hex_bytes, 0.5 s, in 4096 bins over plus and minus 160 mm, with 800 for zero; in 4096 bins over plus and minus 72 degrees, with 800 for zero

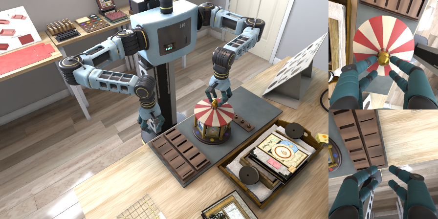R -102 690 586, 0 100 0, -91 0 -41, 22, tips 19 -19 131, 19 19 131, -19 19 131, -19 -19 131. L 196 664 705, 0 100 0, -77 0 64, 27, tips 19 21 131, 19 -21 131, -19 -21 131, -19 21 131. Base. Camera 870, -5 71 70, 100 7 0

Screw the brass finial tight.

800800800800800800CCA8008008008008008008008008008008008008788D180C80880419BC38800800800800800800800800800800800800800800800
